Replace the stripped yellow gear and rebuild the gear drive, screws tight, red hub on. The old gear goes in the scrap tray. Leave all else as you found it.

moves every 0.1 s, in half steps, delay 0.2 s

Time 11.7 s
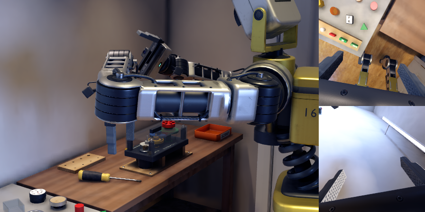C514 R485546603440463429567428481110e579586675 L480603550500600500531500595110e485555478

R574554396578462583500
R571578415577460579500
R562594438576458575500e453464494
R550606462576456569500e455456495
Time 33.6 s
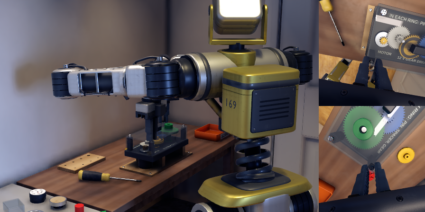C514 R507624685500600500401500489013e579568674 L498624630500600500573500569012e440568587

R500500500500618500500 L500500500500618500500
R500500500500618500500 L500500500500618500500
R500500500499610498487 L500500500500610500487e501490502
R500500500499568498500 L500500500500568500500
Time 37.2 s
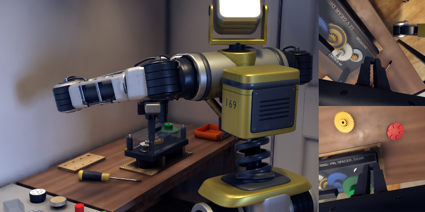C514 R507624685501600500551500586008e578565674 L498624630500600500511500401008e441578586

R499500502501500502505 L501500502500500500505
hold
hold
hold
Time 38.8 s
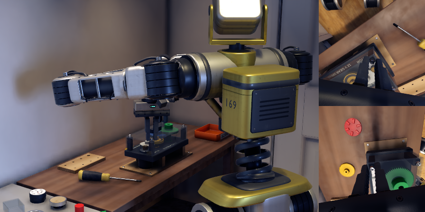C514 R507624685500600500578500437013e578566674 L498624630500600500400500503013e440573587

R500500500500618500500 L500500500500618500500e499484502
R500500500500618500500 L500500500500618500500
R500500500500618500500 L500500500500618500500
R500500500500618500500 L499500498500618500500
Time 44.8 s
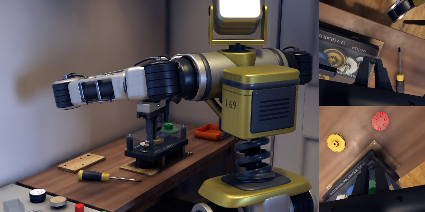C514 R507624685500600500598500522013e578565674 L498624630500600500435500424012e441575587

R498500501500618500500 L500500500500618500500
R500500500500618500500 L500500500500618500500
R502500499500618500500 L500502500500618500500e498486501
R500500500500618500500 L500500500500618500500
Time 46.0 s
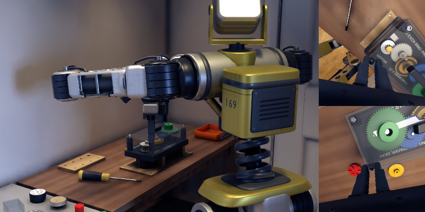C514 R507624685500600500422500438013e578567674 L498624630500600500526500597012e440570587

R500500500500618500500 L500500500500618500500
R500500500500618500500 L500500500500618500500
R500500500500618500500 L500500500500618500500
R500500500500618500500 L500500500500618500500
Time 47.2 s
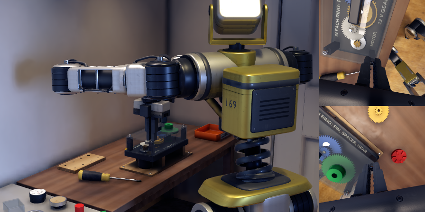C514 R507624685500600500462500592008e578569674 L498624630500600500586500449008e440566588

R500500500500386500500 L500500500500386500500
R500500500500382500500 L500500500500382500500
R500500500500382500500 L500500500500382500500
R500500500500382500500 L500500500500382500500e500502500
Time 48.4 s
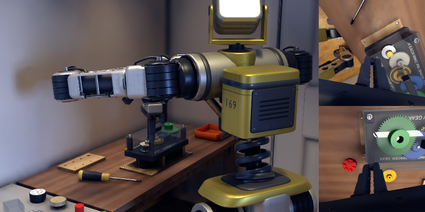C514 R507624685500600500484500401008e578566674 L498624630500600499454500589008e440571587

R500500500500384500500 L501500502500382500500
R500500500500384500500 L501500502500382500500
R500500500500382500500 L501500502502382499500
R500500500500382500500 L501500502502382499500
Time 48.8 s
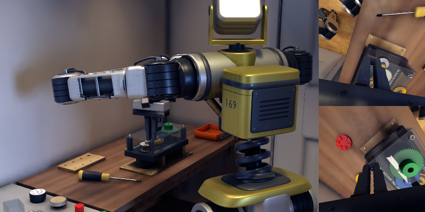C514 R507624685500600500567500425008e578566674 L498624630500600499402500520008e440573587

R500500500500382500500 L501500502500382500500e502504501
R500500500500382500500 L501500502500382500500
R500500500500382500500 L499500502500382500500
R500500500498382501500 L499500502500382500500
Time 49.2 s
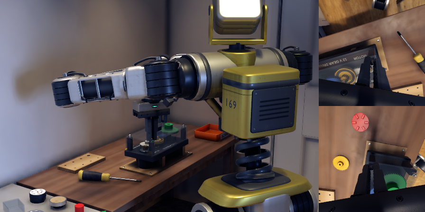C514 R507624685500600500600500506008e578565674 L498624630500600500424500436008e441575587

R500500500498382501500 L499500502501382502500
R500500500500390500500 L499500502501390502500
R500500500500432500500 L499500502500432500500
R500500500500476500500 L498500501500476500500
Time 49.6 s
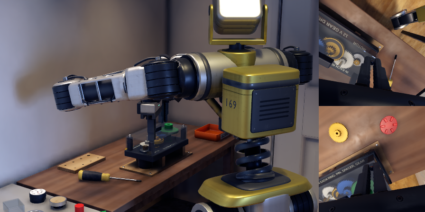C514 R507624685500600500560500580008e578565674 L498624630500600500500500400008e441578586

hold
hold
R500500500500500500510 L498500501500500500510
R500500500500500500505 L498500501500500500505
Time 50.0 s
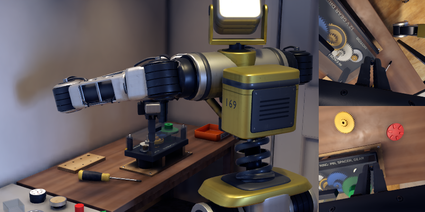C514 R507624685500600500551500586008e578565674 L498624630500600500511500401008e441578586

hold
hold
R501500502500508500500 L500500500500508500500
R501500502500550500500 L500500500500550500500
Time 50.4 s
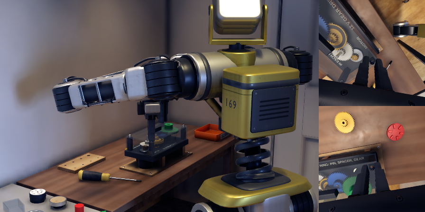C514 R507624685500600500551500586013e578565674 L498624630500600500511500401013e441578586

R500500500500596500500 L500500500500594500500e499484504
R500502500500614500500 L500500500500614500500
R500502500500616500500 L500500500500618500500
R500500500500618500500 L502500499500618500500
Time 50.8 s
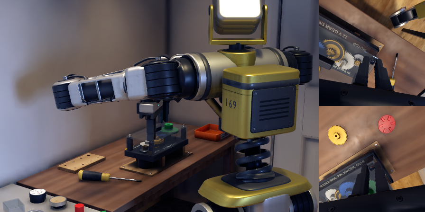C514 R507624685500600500590500543013e578565674 L498624630500600500453500411013e441576587

R500500500500618500500 L500500500500618500500
R500500500500618500500 L500500500500618500500
R500500500500618500500 L500502500500618500500
R500500500500618500500 L500502500500618500500e499484502
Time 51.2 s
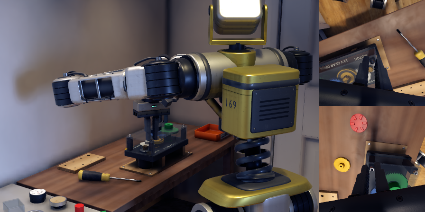C514 R507624685500600500590500456013e578566674 L498624630500600500402500481013e441574587

R500500500500618500500 L500500500500618500500
R500500500500618500500 L500500500500618500500
R500500500500618500500 L500500500499618498500
R500500500500618500500 L500500500499616498500
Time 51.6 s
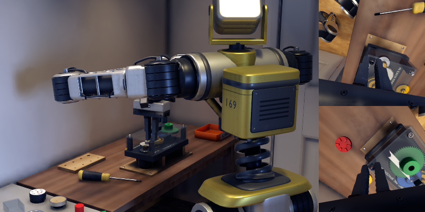C514 R507624685500600500522500402013e578566674 L498624630500600500424500565013e440571587

R500500500500618500500 L500500500500616500500
R500500500500618500500 L500500500500618500500
R500500500500618500500 L500500500500618500500
R500500500500618500500 L500500500500618500500e496486499
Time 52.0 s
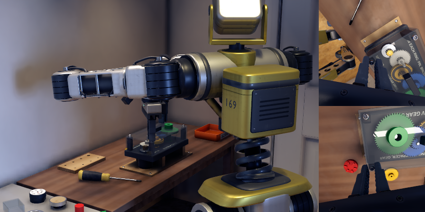C514 R507624685500600500437500422013e579567674 L498624630500600500503500600013e440570587

R500500500500618500500 L500500500500618500500
R500500500500618500500 L500500500500618500500
R499500498500616500500 L500500500500618500500
R499500498500616500500 L500500500500618500500
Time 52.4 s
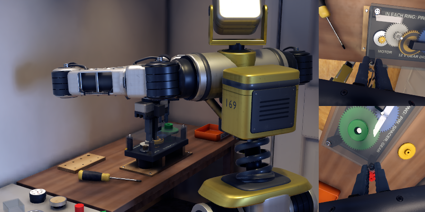C514 R507624685500600500400500501013e579568674 L498624630500600500580500560013e440568588

R500500500500618500500 L500500500500618500500
R500500500499618498500 L500500500500618500500
R500500500499610498500 L500500500500610500487e501488502
R500500500500568500500 L500500500500568500500
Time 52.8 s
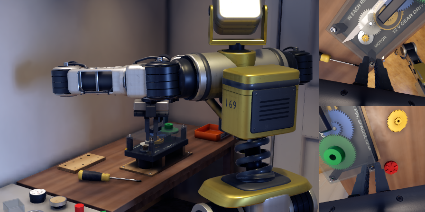C514 R507624685500600500438500578013e578569674 L498624630500600500597500475013e440567588

R500500500501524502500 L500500500500524500500
hold
L500500500500492500500
L500500500500450500500
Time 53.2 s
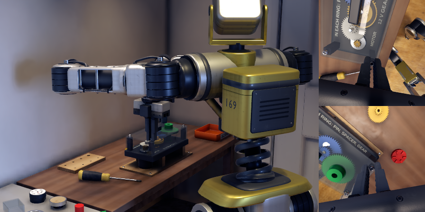C514 R507624685500600500464499593013e579569674 L498624630500600500584500447008e440565588

L500498500500404500500
L500498500500386500500
L500498500500384500500
L500498500500382500500
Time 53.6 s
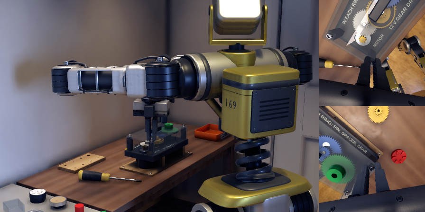C514 R507624685500600500464500593013e579569674 L498624630500600500600500503008e440567588

L500498500500382500500e500502500
L500498500500382500500
L500498500500382500500
L502498499500382500500
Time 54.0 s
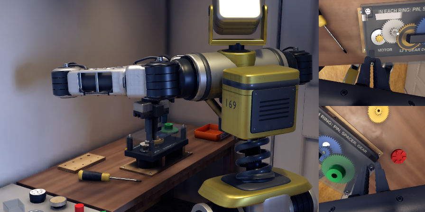C514 R507624685500600500464500593013e579569674 L498624630500600500560500580008e440568587

L502500499500382500500
L502500501500382500500
L502498501500382500500e500504500
L502500501502382499500
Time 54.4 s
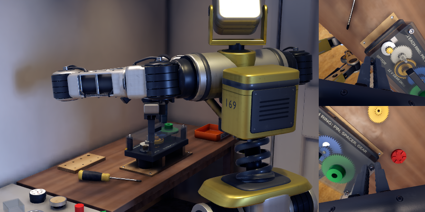C514 R507624685500600500464499593013e579569674 L498624630500600500475500597008e440571587

L501500502502382499500
L501500502502382499500
L501498502500382500500
L501500502500382500500e500504500
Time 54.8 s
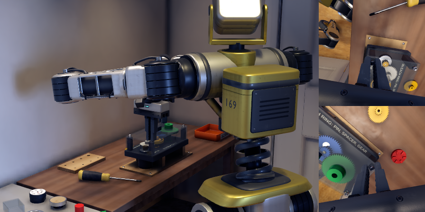C514 R507624685500600500464499593013e579569674 L498624630500600500409500541008e440572587

L501500502502382499500
L501500502502382499500
L501498502500382500500
L499498502500382500500
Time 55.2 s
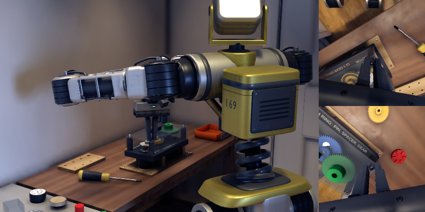C514 R507624685500600500464499593013e579569674 L498624630500600500411500454008e440574587

L499498502500382500500
L499498502501382502500
L501498502501390502500e501502502
L498498501500432500500
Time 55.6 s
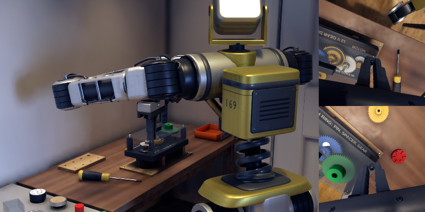C514 R507624685500600500464499593013e579569674 L498624630500600500481500402008e441577587

hold
L500500500500496500500
L500500500
hold
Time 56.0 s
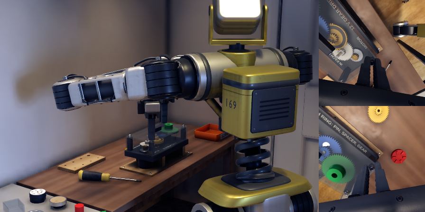C514 R507624685500600500464499593013e579569674 L498623630500600500511500401008e441577587

R500498500 L500498500
R502484499 L500486500
R509470496500498500500 L496472501500504500500
R536464478500488500500 L482466501500518500500
R563466458499478498503 L463470502500538500500
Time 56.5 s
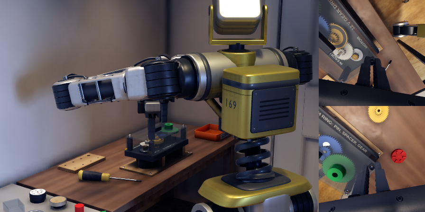C514 R507622685500600500464499593013e580567674 L498621630500600500511500401008e441575587

R578476450499472498500 L435486503500560500500
R576490453498472501500 L412506503500578500500
R550510468498482501500 L410522503500590500500
R521526486 L416530504501596502500
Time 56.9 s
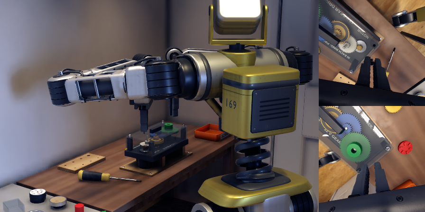C514 R521616676500600501449499586013e595566678 L487617631500600500476500403008e436572578

R505522497 L414536504501596502500
L410540505500596500500
L408542504500596500500
L408542504502596499500
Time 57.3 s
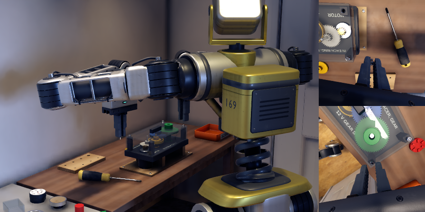C514 R526619673500600500444500583016e598568678 L467624632500600500418500442008e434572567

L408540506502596499500
L408540504501596502500
L416540504501590502500e499496496
L435538503500572500500
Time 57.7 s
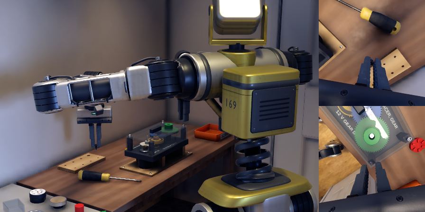C514 R526619673500600500444500583016e598568678 L447633633501600500401501511008e433573562

L455536504502550499500
L479538499501524502500
L494528500501506502500
L500514500
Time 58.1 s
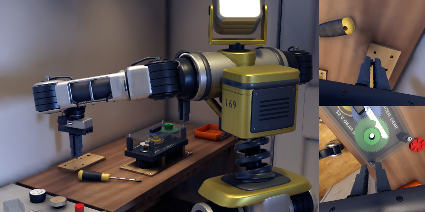C514 R526619673500600500444500583016e598568678 L434642634501600500416501555008e433574563

hold
hold
hold
L501502502
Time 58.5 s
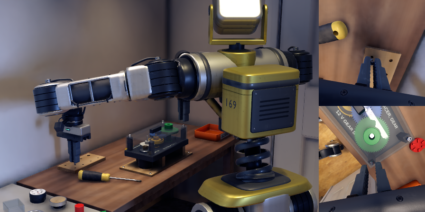C514 R526619673500600500444500583016e598568678 L434644634500600500417500555008e433575563

L501508502
L501512502
L500512500
L500512500
L500512500
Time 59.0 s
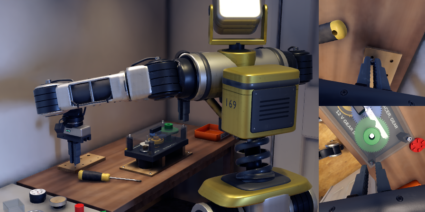C514 R526619673500600500444500583016e598568678 L434646634500600500417500555008e434575564

L500510500
L500500500
hold
hold
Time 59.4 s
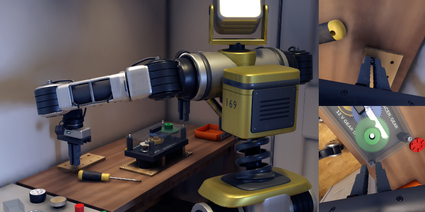C514 R526619673500600500444500583016e598568678 L434647634500600500417500555008e434576564

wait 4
L500504500
L499510498
L499512498
L500508500
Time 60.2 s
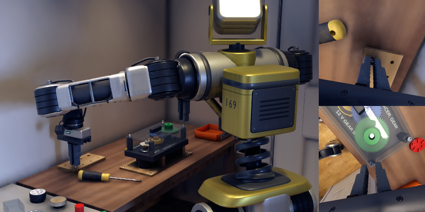C514 R526619673500600500444500583016e598568678 L434647634500600500417500555008e434576564

hold
L500500500
hold
L500500500500500500510
L500500500500500500508
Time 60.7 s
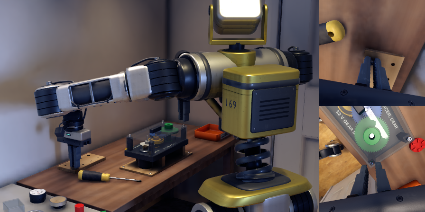C514 R526619673500600500444500583016e598568678 L434649634500600500417500555008e434576564

hold
hold
hold
hold
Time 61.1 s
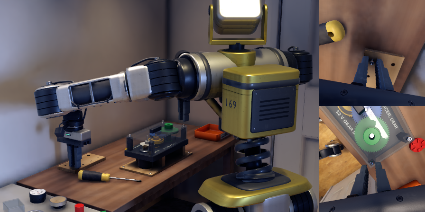C514 R526619673500600500444500583016e598568678 L434649634500600500417500555016e434576564

hold
hold
L502484501
L504468501500504500500
L509466502500516500500
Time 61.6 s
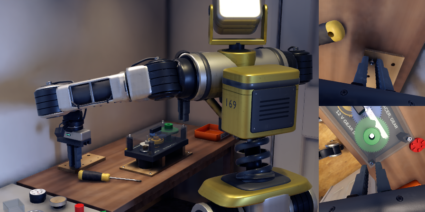C514 R526619673500600500444500583016e598568678 L434649634500600500417500555016e434576564

L518474504500532500500
L531472506500556500500
L543466507500578500500
L552460509500594500500
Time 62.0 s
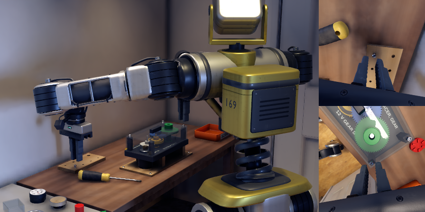C514 R526619673500600500444500583016e598568678 L437642634500600500428500570016e433574564

L557456512500602500500
L561456513498604501500
L561456511498604501500
L559458511499606498500
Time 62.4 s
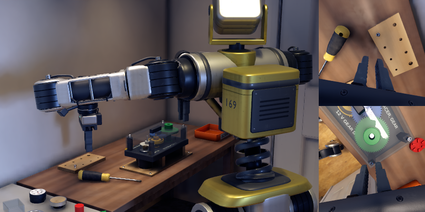C514 R526619673500600500444500583016e598568678 L449633637500600500493500600016e433571567

L557458512499606498500e503480528
L557460512500604500500e504476530
L556464510500604500500e506482531
L559468511498604501500
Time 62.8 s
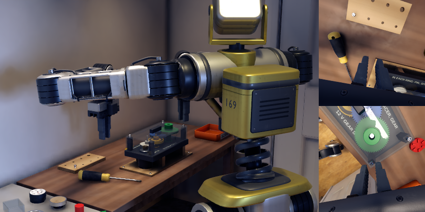C514 R526619673500600500444500583016e598568678 L462623639500600500567500574016e434567573

L559470513500602500500
L552480509500594500500
L539492506500578500500
L524512504500546500500
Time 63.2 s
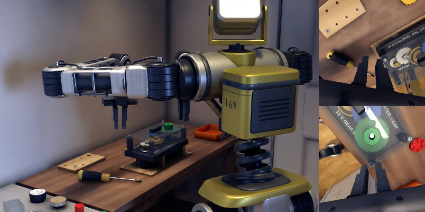C514 R526619673500600500444500583016e598568678 L475616641500600500600500505016e437565581

L513526503
L504522501
hold
hold
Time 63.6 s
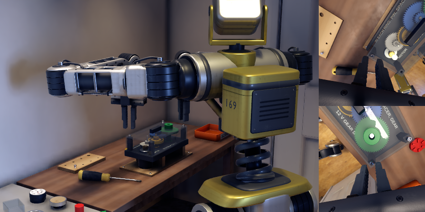C514 R526619673500600500444500583016e598568678 L479619642500600500597501477016e438567583

L500500500
R500502500 L500502500
R500510500 L500510500
R498518499 L500518500
R498522501 L501522502
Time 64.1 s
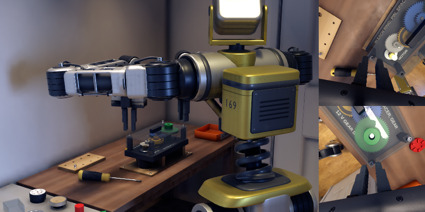C514 R526620673500600500444500583016e598568678 L479620642500600500597501477016e438567583

R500522500 L501520502
L500512500
R500504500500500500484 L500504500500500500484
hold
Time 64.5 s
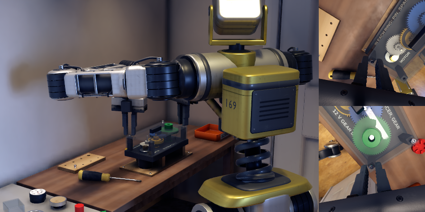C514 R526624673500600500444500583016e598570678 L479624642500600500597500477016e438569583

L500500500
hold
R500500500500492500500 L500500500500492500500
R500500500500450500500 L500500500500450500500
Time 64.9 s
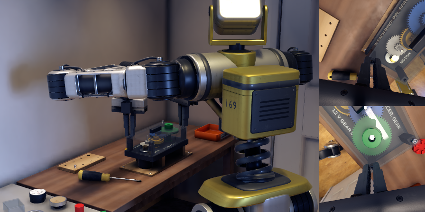C514 R526624673500600500444500583007e598570678 L479624642500600500597501477008e438569583

R500500500500406500500 L500500500500406500500
R500500500500386500500 L500500500500386500500
R500500500500382500500 L500500500500384500500
R500500500500382500500 L500500500500382500500
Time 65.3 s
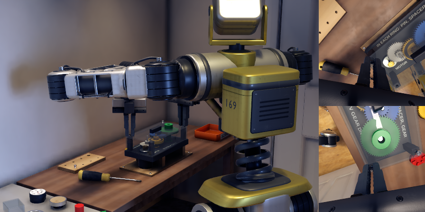C514 R526624673500600500412500548007e598570678 L479624642499600500597501525008e438570583

R500500500500382500500 L500500500500382500500e499502498
R500500500500382500500 L500500500500382500500
R500500500500382500500 L500500500500382500500
R500500500500382500500 L500500500502382499500
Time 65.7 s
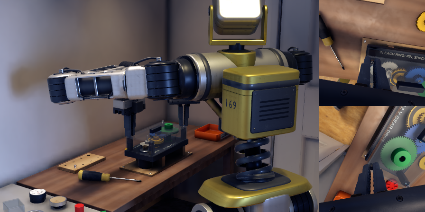C514 R526624673500600500408500461007e597568678 L479624642500600500541501591008e438571583

R500500500500382500500 L500500500502382499500
R500500500500382500500 L500500500500382500500
R500500500500382500500 L500500500500382500500
R500500500500382500500 L500500500500382500500
